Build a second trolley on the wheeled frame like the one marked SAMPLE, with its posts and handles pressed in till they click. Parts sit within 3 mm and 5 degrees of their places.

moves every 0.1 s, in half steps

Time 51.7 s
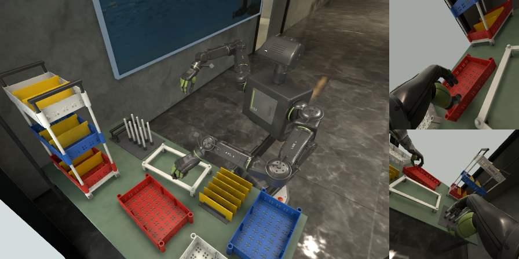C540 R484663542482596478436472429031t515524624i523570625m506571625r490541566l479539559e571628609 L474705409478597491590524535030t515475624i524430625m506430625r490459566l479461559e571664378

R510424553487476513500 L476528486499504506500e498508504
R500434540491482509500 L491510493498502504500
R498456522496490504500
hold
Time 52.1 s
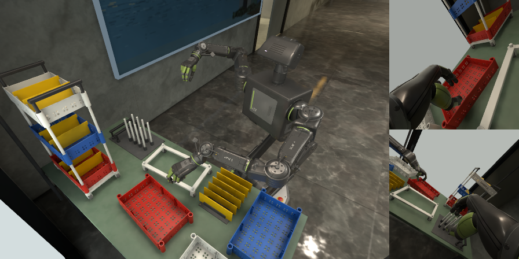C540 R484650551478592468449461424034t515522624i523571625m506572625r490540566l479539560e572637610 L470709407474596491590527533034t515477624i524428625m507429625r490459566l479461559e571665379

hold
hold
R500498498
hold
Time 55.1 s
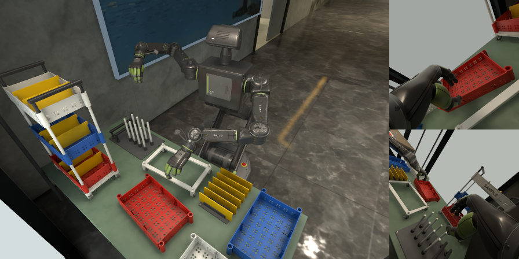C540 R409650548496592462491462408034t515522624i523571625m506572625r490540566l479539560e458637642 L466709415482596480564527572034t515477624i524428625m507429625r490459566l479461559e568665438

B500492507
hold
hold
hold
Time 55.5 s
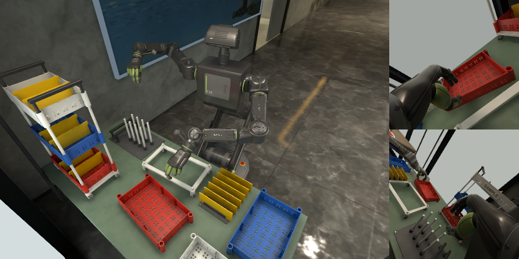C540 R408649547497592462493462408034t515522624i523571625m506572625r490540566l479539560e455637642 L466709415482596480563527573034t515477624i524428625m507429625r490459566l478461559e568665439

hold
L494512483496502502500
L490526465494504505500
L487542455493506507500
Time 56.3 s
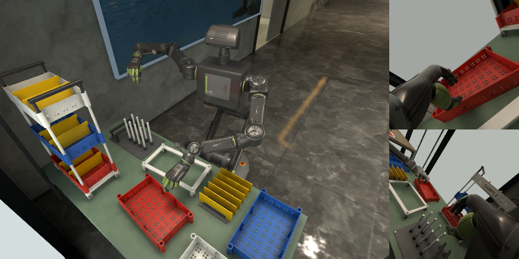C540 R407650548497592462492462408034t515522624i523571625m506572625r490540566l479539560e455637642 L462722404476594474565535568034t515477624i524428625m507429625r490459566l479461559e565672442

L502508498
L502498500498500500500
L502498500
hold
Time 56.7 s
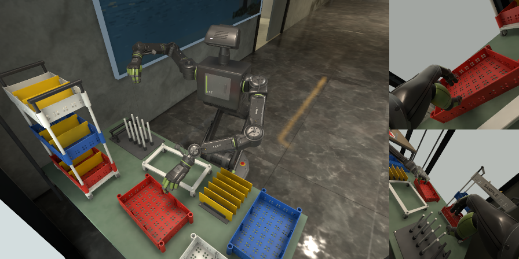C540 R407650548497592462492462408034t515522624i523571625m506572625r490540566l479539560e455637642 L462723404476593473565536567034t515477624i524428625m507429625r490459566l479461559e565673443

L502502500t500495500i500503500m500504500
L504524500e496504502
L504548500502500500500i500504500m500504500e495516509
L504562500t500496500i500503500m500504500
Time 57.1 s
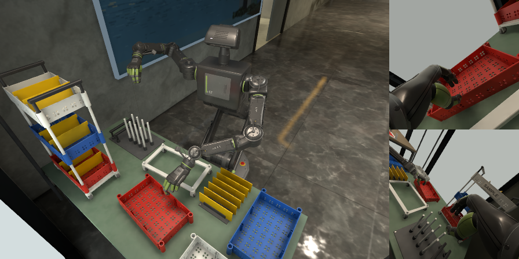C540 R407650548497592462492461408034t515522624i523571625m506572625r490540566l479539560e455637642 L462728404476593474565536567026t515473624i524431625m507433625r490459566l479461559e564675444

L502564500t500497500i500503500m500504500
L502558500t500497500i500503500m500504500
L502548500t500497500i500503500m500504500
L502528500t500497500i500503500m500504500
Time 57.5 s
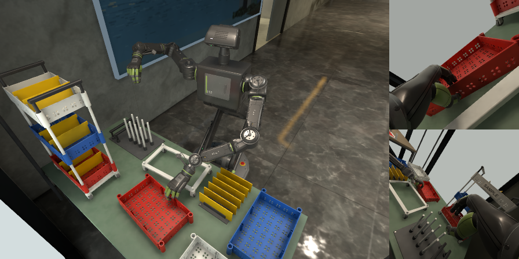C540 R407650548497592462492462408034t515522624i523571625m506572625r490540566l479539560e455637642 L462741404476594474565535568019t515470624i524435625m507437625r490459566l479461559e562682448

L502510500t500497500i500503500m500504500
L500502500t500496500i500498500m500504500
Lm500504500
Lt500496500m500504500
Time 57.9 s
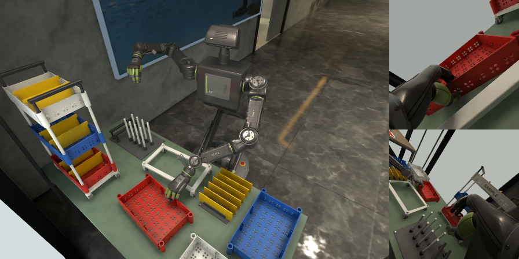C540 R407650548497592462492461408034t515522624i523571625m506572625r490540566l479539560e455637642 L462742404476594474565535567012t515466624i524435625m507442625r490459566l479461559e561683448

L502500500t500496500m500505500
Lt500496500i500499500m500505500
Lt500496500m500505500
Lt501492497i499503499m499504498
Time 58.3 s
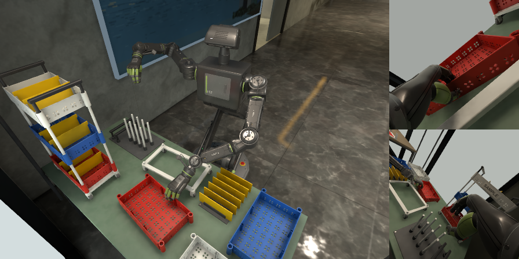C540 R407650548497592462492461408034t515522624i523571625m506572625r490540566l479539560e455637642 L462742404476594474565535567008t515462625i524434625m507446626r490459566l479461559e561683448

Lt504471485i498515495m498514491r500500498l500499498
L502494498t507455469i497524490m497523483r500500497l501500497
L500480498500500502500t508453464i497524489m497527480l501499497
L500458498t508456467i497518492m497529479r500500497l501499498
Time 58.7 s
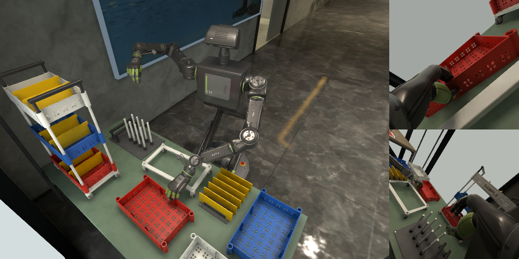C540 R407650548497592462492462408034t515522624i523571625m506572625r490540566l479539560e455637642 L462741404476594474565535567000t516456622i523443622m506446625r490459563l479461557e562682448

L502442500i497519491m497529479r500500497l501499498e510468481
L498430500t507458468i499521490l500500498e508460479
L490420501500498500500t506459469i501522489r500500497l500500498e498460482
L481414514500494500500e491462487
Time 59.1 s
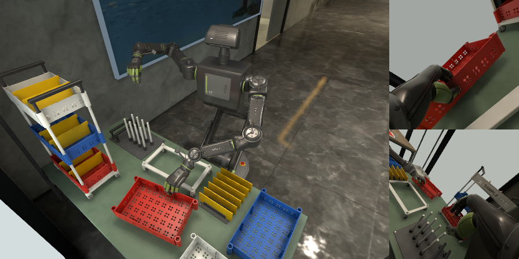C540 R407650548497592462493462408034t515522624i523571625m506572625r490540566l479539560e455637642 L461727404476594474565535568000t520455622i524441623m506448625r490459560l479460554e563675444

L475410533500492502500m497526481r500499497l500499498e481466492
L480418556498490502500e481474496
L496430577498490500500e490482497
L514450593500490500500t501459469r500499498l500499498e496492498
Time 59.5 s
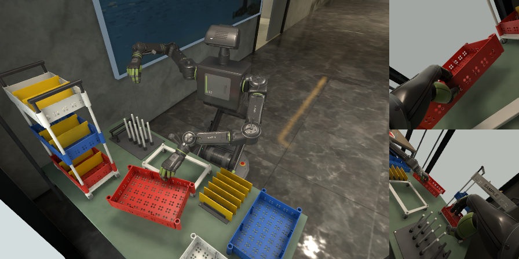C540 R407650548497592462492462408034t515522624i523571625m506572625r490540566l479539560e455637642 L458711415478594473560535572000t520455622i523441623m506449625r490458558l478459552e560669442

L527464600500490502500e500500500
L537480601498490500500
L543490600498490500500
L545498600500490500500t500459470i496523488e491522511
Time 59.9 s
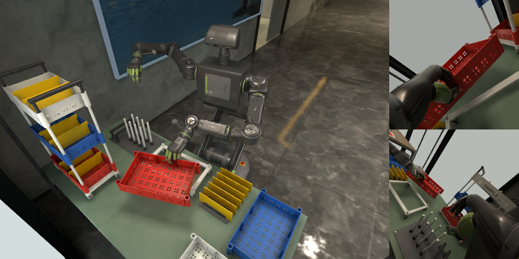C540 R407650548497592462493462408034t515522624i523571625m506572625r490540566l479539560e455637642 L464706436480593471554536576000t520455622i523441623m506449625r490457556l478458551e561671443

L549504599500490500500e485522514
L553508597500490500500e484526516
L555516595500490500500e480534522
L552522589500490500500t500460471m497525481e477536527
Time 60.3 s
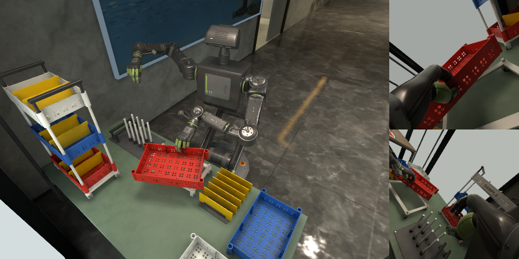C540 R407650548497592462493461408034t515522624i523571625m506572625r490540566l479539560e455637642 L475707457481594470548535580000t519455622i522441623m506449625r490457556l478458551e558676446

L549526579500490500500e477538529
L539532560e485536526
L522540536t499460471i497524487e494530519
L510534515e499518512
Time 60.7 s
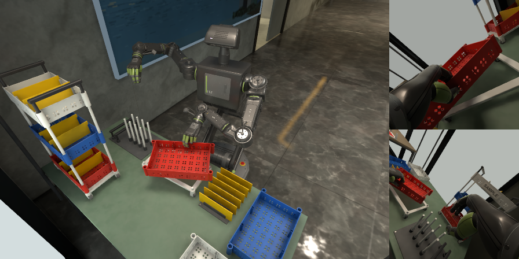C540 R407650548497592462493461408034t515522624i523571625m506572625r490540566l479539560e455637642 L482714470483594469545535582000t519455622i522441623m506449625r490457556l478458551e555683451

L504518504
L502504498498500500500t498460471
hold
hold
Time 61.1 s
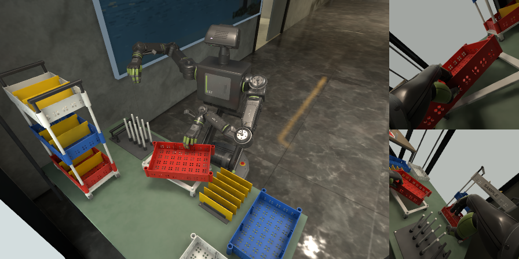C540 R407650548497592462493461408034t515522624i523571625m506572625r490540566l479539560e455637642 L483717471483594469545535582000t519455622i522441623m506449625r490457556l478458551e556684451

hold
L502498500496512502500
L504500500494524503500
L508500497492528503500
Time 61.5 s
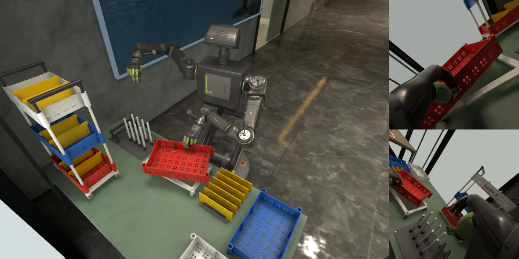C540 R407650548497592462492461408034t515522624i523571625m506572625r490540566l479539560e455637642 L483717471479593469553538576000t519455622i522441623m506449625r490457556l478458551e559683449

L508498497492530503500
L506498499494530503500
L504498500494530505500e536472476
L504500498494530505500
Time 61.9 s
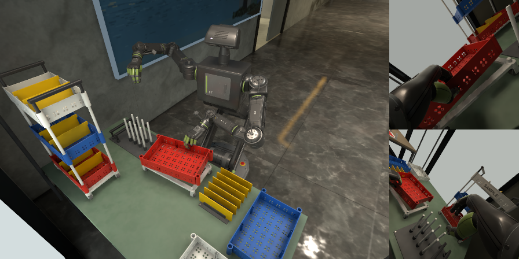C540 R407650548497592462492461408034t515522624i523571625m506572625r490540566l479539560e455637642 L484717471470591471568542561000t519455622i522441623m506449625r490457556l478458551e567679445

L504498496494528503500
L504498498496516502500
L504498498498506502500
hold
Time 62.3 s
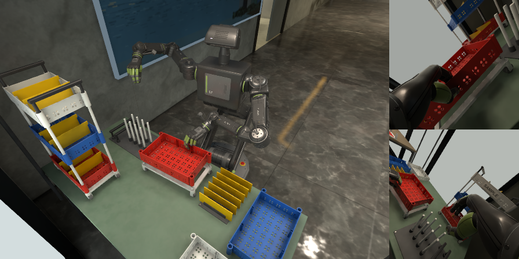C540 R407650548497592462492461408034t515522624i523571625m506572625r490540566l479539560e455637642 L484717471467590472573543552000t519455622i522441623m506449625r490457556l478458551e572675442

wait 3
Lt498460472i497525486
hold
hold
L502510498
L502520498500498502500
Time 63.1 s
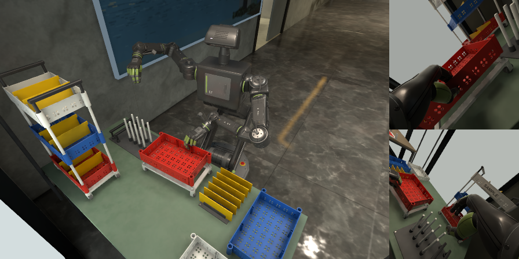C540 R407650548497592462493461408034t515522624i523571625m506572625r490540566l479539560e455637642 L484718471467590472573543553000t519455622i522441623m506449625r490457556l478458551e573676442

L502520500
L500514500
L502514498t498460471m497524482
L502514498
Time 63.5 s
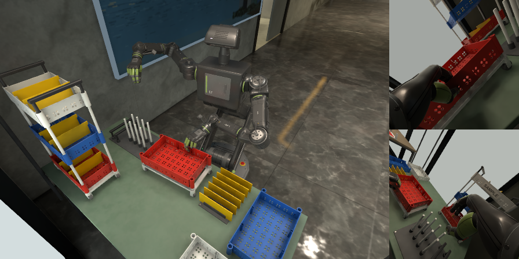C540 R407650548497592462493461408034t515522624i523571625m506572625r490540566l479539560e455637642 L484722470467590473573543554000t519455622i522441623m506449625r490457556l478458551e573678443

L502516500
L500516500e496504502
L500516498
L500514498
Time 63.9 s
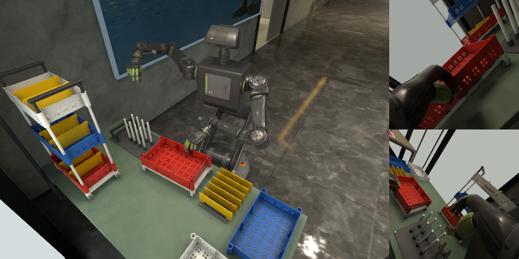C540 R407650548497592462492461408034t515522624i523571625m506572625r490540566l479539560e455637642 L484726470467590472573543553000t519455622i522441623m506449625r490457556l478458551e573680444

L502510500
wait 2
R502498498 Lt499468481i498519491m498519488
L500500498t498488495i499507497m499507496
L500498498t500501500i500499500m500499500
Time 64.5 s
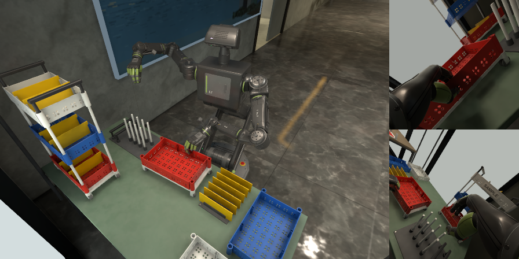C540 R407650548497592462493461408034t515522624i523571625m506572625r490540566l479539560e455637642 L484727470467590472573543553000t520456622i523441623m506448625r490457556l478458551e573680444

Lt499503500i499497500m500497500
L500494498t499505500i500496500m500496500
L500486498
L502464498
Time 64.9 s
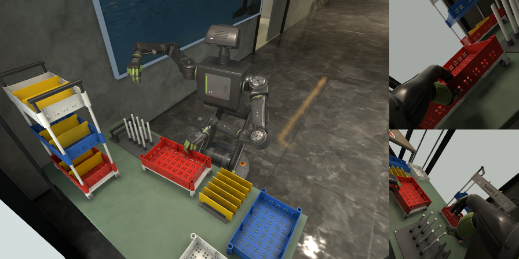C540 R407650548497592462492461408034t515522624i523571625m506572625r490540566l479539560e455637642 L484726470466590472573544553005t519460622i523437624m506444625r490457556l478458551e573680444

L504442496i500502500m500499500e495468487
L506424485502498498500t499504501i500503501m500495500r500500503l500502503e500452478
L513418468506496495500t498506502i501503501m500494500r500501504l500501503e514442476
L533432436509492491500t497506502r500501503l501503504e552438474
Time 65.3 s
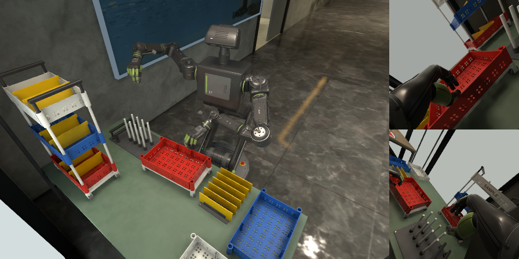C540 R407650548497592462492461408034t515522624i523571625m506572625r490540566l479539560e455637642 L485711467468591473572542555010t518464623i523439624m506440625r490458558l478459553e574671440

L552454408513490489500i501500501r500502506l501501505e588436478
L569472398515488488500t498502500l500500503e609440488
L580480401515486488500i500499500r500501505l500500503e613444500
L589490410515486486500t499501500i500499500
